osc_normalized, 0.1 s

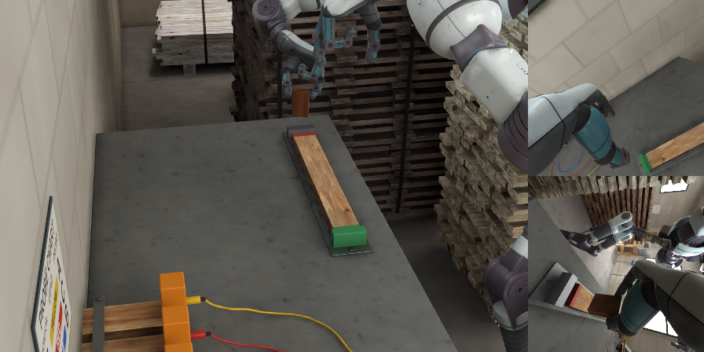R 480 -520 150, 52 65 -56, -78 62 0, 22, tips 21 28 153, 22 86 155, 9 55 79. L 619 -100 410, 0 0 -100, -95 32 0, 53, tips 21 -8 153, 21 -107 155, 9 -54 93. Base. Camera 1465 1205 985, -40 -78 -48, -89 46 -2

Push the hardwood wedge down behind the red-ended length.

[-0.014, -0.019, -0.049, 0.016, -0.009, 0.143, 0.89, 0.000, 0.000, 0.000, 0.000, 0.000, 0.000, 0.000, 0.000, 0.000, 0.000, 0.000, 0.000, 0.000, 0.000, 0.000, 0.11, 0.000, 0.000, 0.000, 0.000, 0.000, 0.000, 0.000, 0.000, 0.000, 0.000, 0.000, 0.000]
